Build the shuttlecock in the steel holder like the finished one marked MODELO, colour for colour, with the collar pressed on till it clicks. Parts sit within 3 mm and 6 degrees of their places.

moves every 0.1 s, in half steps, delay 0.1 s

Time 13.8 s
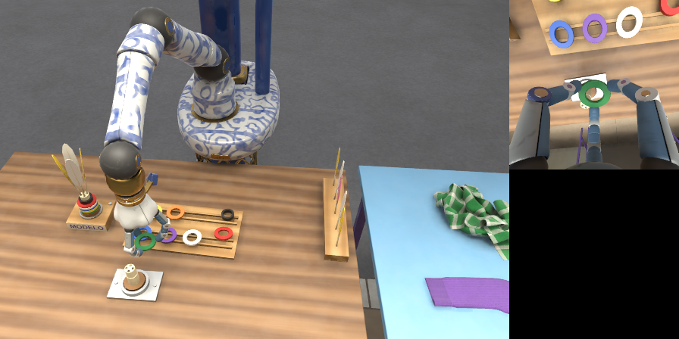C544 R434693389500600501572501431045t500471646i526515646m473516646e442598466

R464512450498496501500
R478512469
R489512483
R497508492
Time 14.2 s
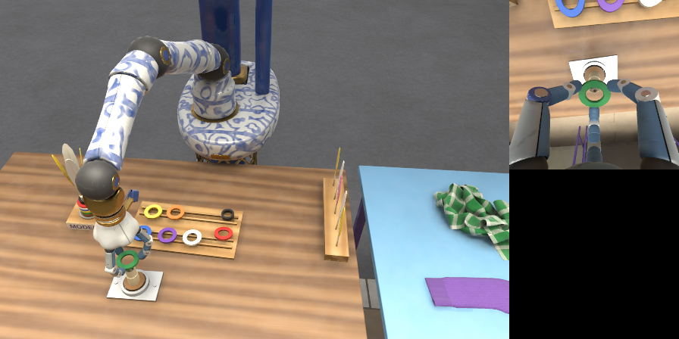C544 R426695379500600501574501433045t500471646i526515646m473516646e440612457

hold
hold
hold
R500516500
R502532499
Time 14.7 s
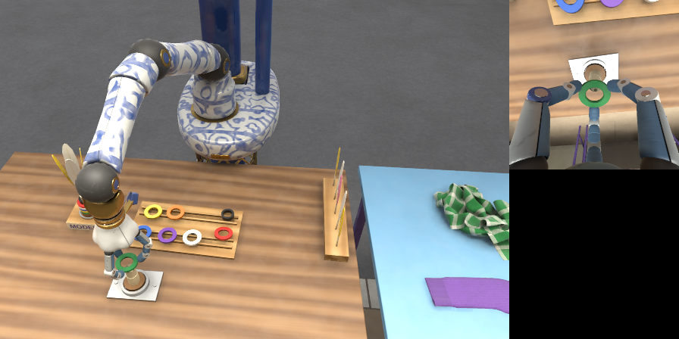C544 R426696379499600500574501433045t500471646i526515646m473516646e440612457

R502536499
R502530499
R501538502
R500550500
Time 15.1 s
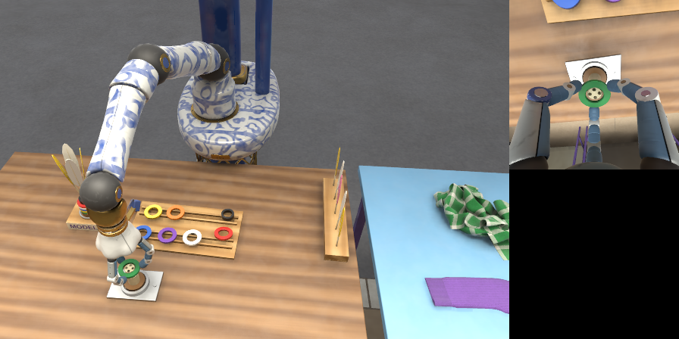C544 R427702379499600500574501433045t500471646i526515646m473516646e439615455

R500550500
R500540500
R500526500i495496499m506498499
R500516500
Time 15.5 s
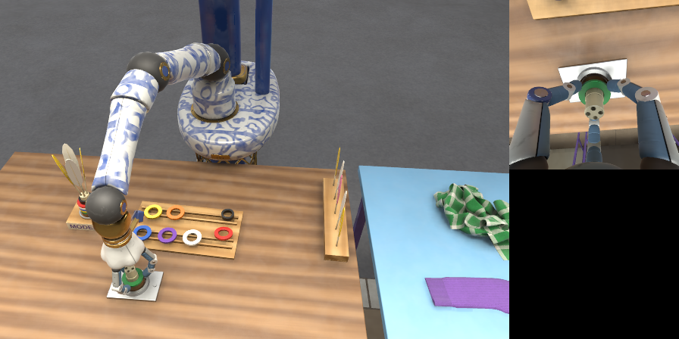C544 R427712379500600500574501433045t500471646i526515646m473516646e439619454

hold
R498502501
hold
hold
Rt500503499i496497498m504498498
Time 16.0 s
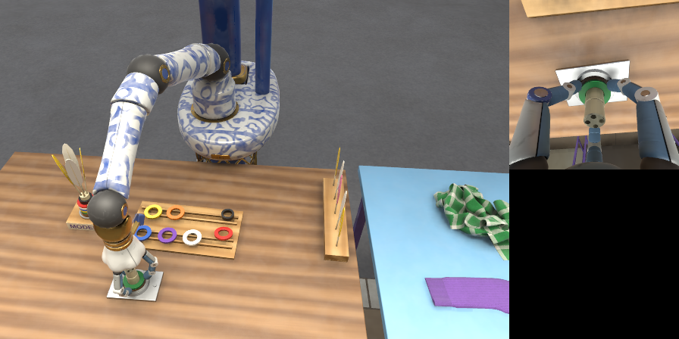C544 R427714379500600500574500433045t500471646i527515647m474516646e439620453

Rt500501500i499499500m501499500
Rt500499500i501500500m499500500
Rt500499500i501501500m499501500
Rt500498500i502501500m498501500
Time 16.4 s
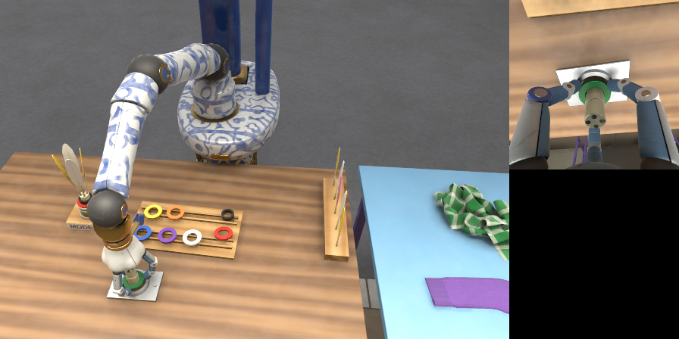C544 R427714379500600500574500433047t500470647i527515647m472517647e439620453

Rt500498500i503502500m498502500
Rt500494500i506503500m495503500
Ri506504500m497502500
Ri506504500
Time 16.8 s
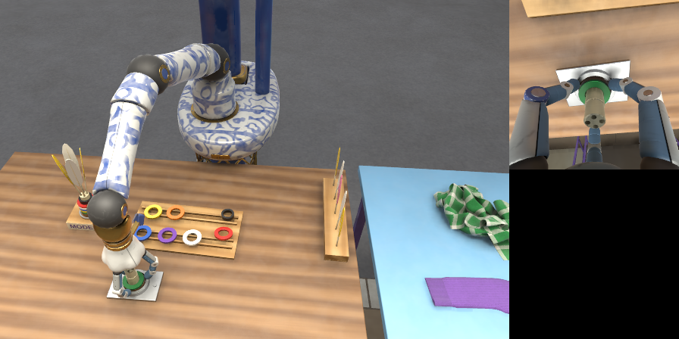C544 R427714379500600500574500433054t500465647i530517646m469519647e439620453

Rt500498500m499500500
R500496500i500501500
R500480500i499499500
R500458500i498499500
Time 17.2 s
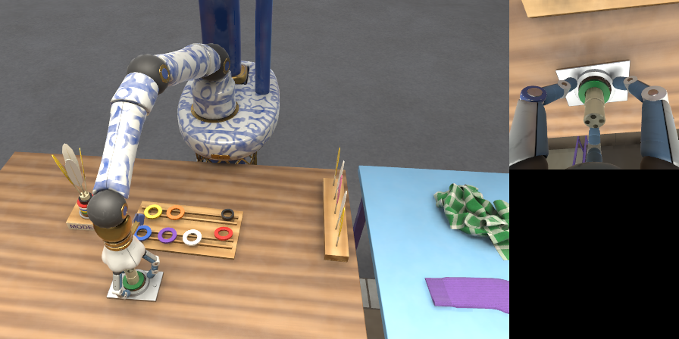C544 R427713379499600500574501433060t500463647i534520646m468519647e439619454

R501432502
R502412506497500500500
R502410529490496503500
R501420557479492506500
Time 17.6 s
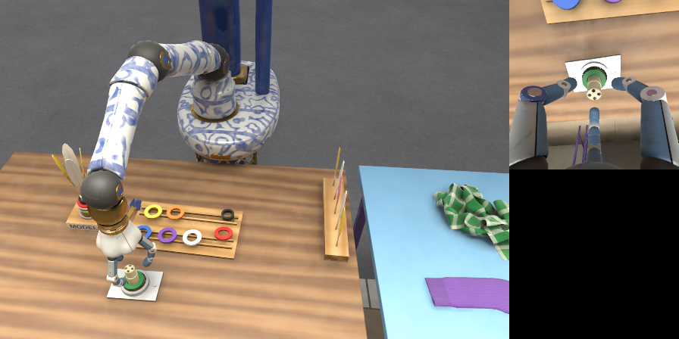C544 R427697381499600497575499434059t500462647i533519646m468519647e439608460

R501442586469486512500
R501464603464480515500
R505484610471476515500
R506496612481474515500
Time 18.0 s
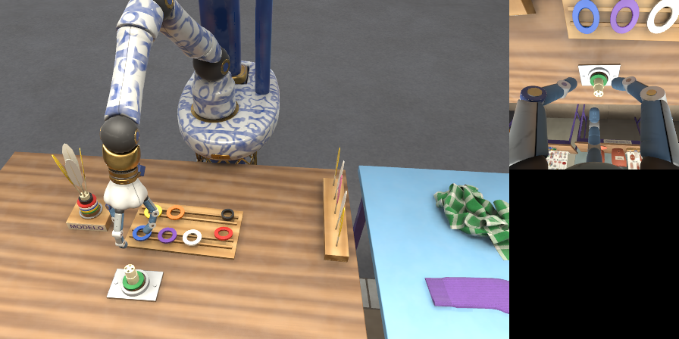C544 R427688397492596475582492443059t500462647i533519646m468519647e441587478

R505506610500474510500
R502514607518474504500
R500530598535476496500e476498524
R500546588542476493500
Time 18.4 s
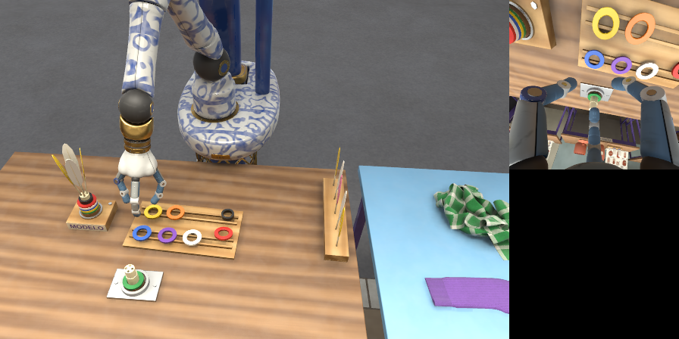C544 R428689419491596475591498459059t500462647i533519646m468519647e446576495

R498566570540480489500
R500574548531488488500
R501566527519494492500
R500550513
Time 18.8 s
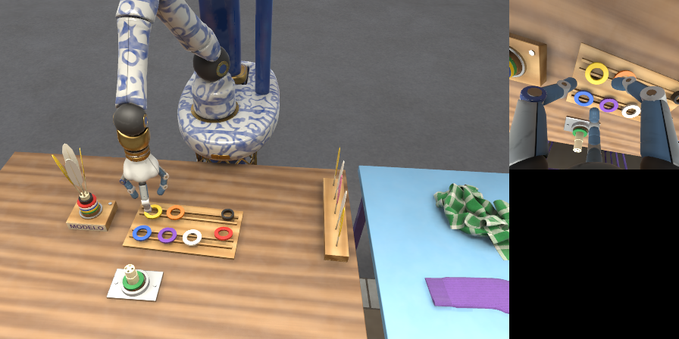C544 R428702433500600498595500470059t500462647i533519646m468519647e437580492

R502530506
R501516502
R500506500
hold
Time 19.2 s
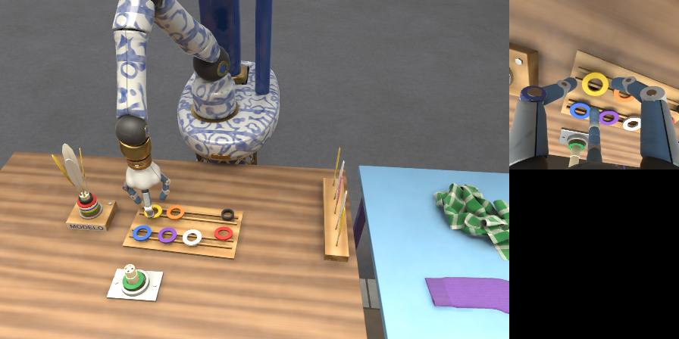C544 R428708434500600500596500471059t500462647i533519646m468519647e435584488

hold
R502514499t500502500i498499500m501499500
R502530499t500506499i494496499m506496499
R502534499t500502500i499499500m501499500
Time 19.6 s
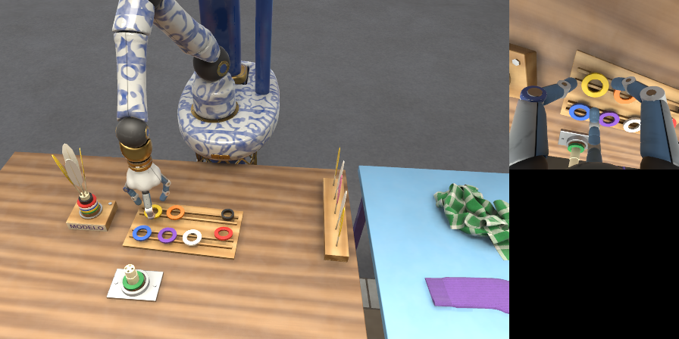C544 R428710434500600499596500471058t500463647i532519646m468519647e434584487

R500528500
R501520502
R500512500i501500500m499500500
hold
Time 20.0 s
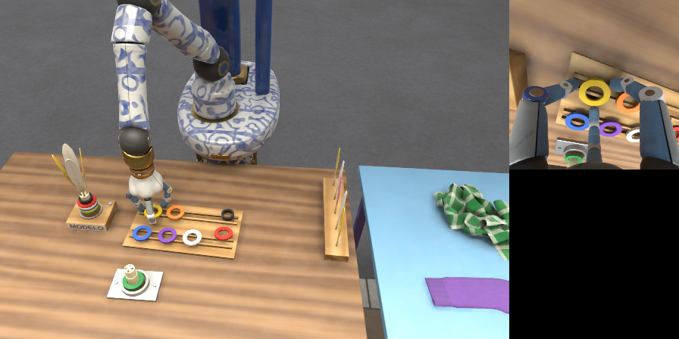C544 R428716434500600500596500471055t500465647i531518646m469518646e433587483

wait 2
Rt500505500i496498500m504498500
hold
Rt500505500m504498500
R500500500t500504500i501501500m504498500
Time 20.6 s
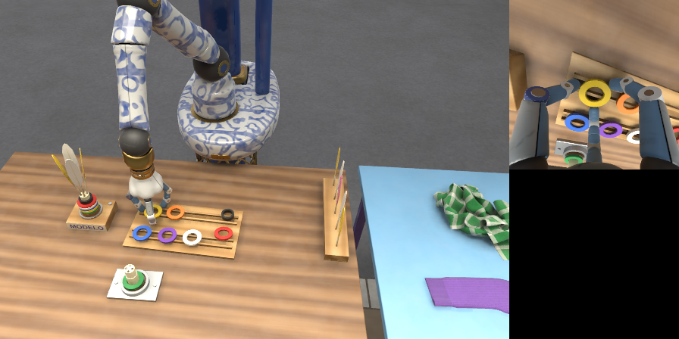C544 R428716434500600500596500471050t500468647i529516646m471516646e433588483

Rt500503499i497499499m503498499
Rt500504498i494497498m505497498
R500490500i493496498
R500474500t500504499i492496499m505497499
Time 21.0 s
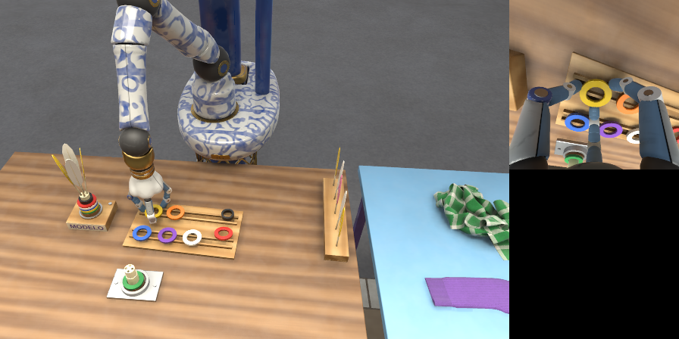C544 R428716434500600500596500471046t500471646i529516646m474515646e433588483

R501450494500502500500i493497499
R499428483502506499500i494497499
R499422463502512499500
R499430440500518500500
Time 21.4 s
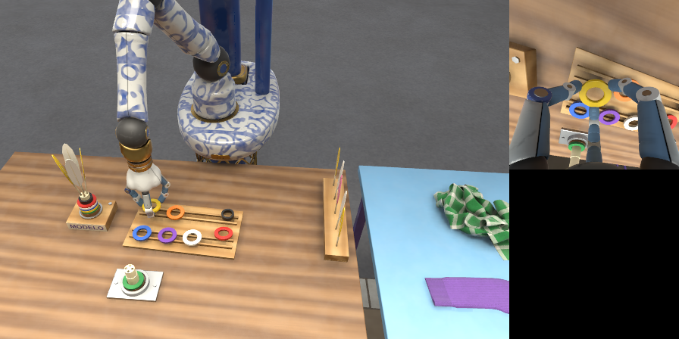C544 R428704431500600500595500468045t500471646i528516647m474515647e436583488

R500446419500522500500
R498464406500524500500
R497480398500526500500
R499492397500526500500
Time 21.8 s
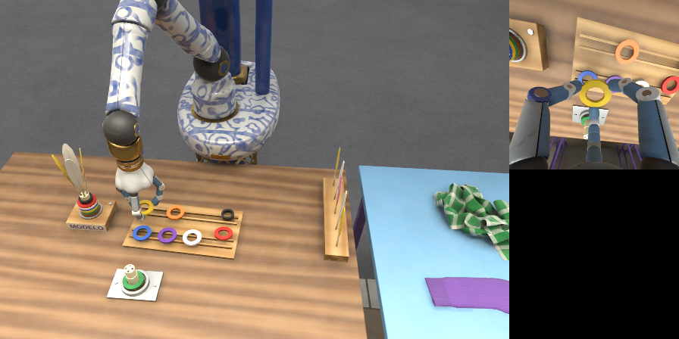C544 R428695417500600500589500455045t500471646i528516647m474515647e437585483

R499498397500526500500
R498500396497524500500
R497504401497522500500
R497510408498516501500
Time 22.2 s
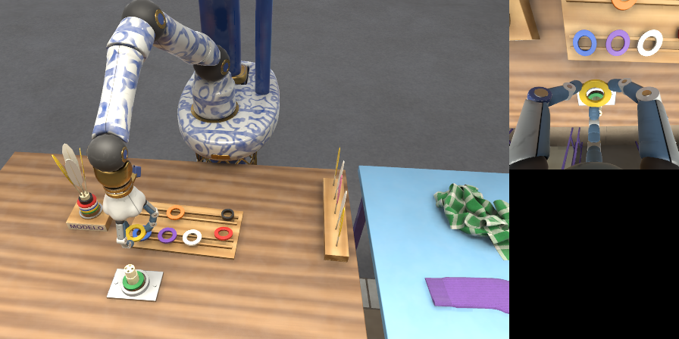C544 R427694395500600501580500440045t500471646i528516647m474515647e437598469

R498518426498510501500
R499522450
R498518474
R499514488
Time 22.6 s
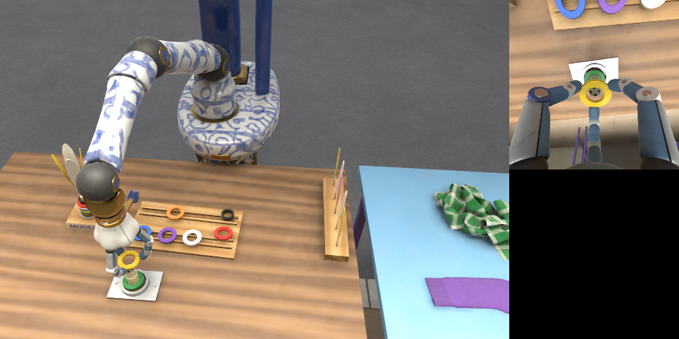C544 R427697380500600501574501433045t500471646i528516647m474515647e439612457

R499508496
R500504500
hold
hold
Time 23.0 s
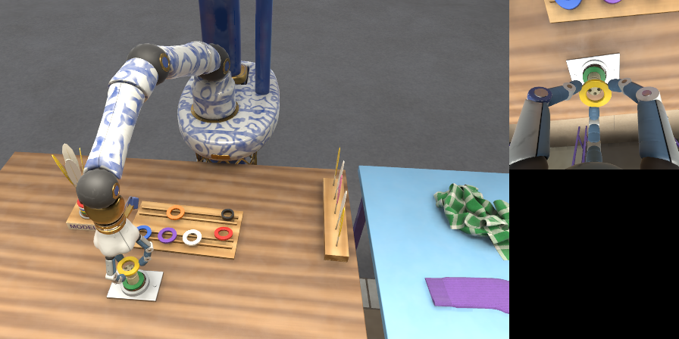C544 R426699378500600500574500433045t500471646i528516647m474515647e439615456

hold
R498510501
R497524502
R498538501
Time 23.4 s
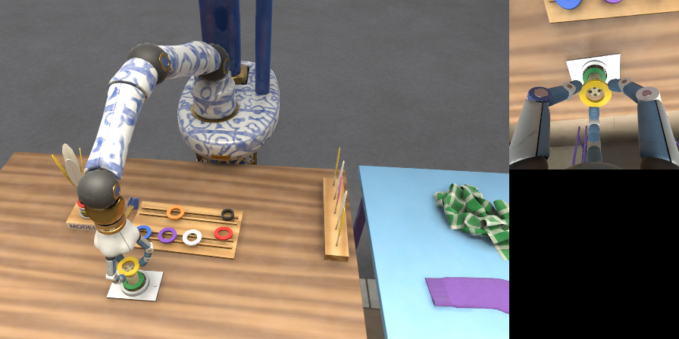C544 R426701379500600500574500433045t500471646i528516647m474515647e439615456

R500546500
R500548500i495496498
R500544500
R500530500
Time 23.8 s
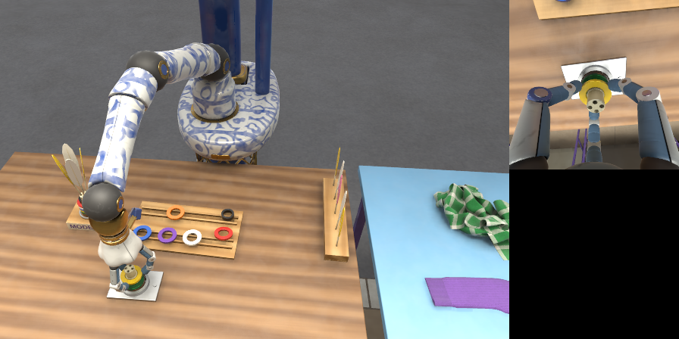C544 R426710379500600500574500433045t500471646i528516646m474515647e438618454

R500516500
R500506500
hold
hold
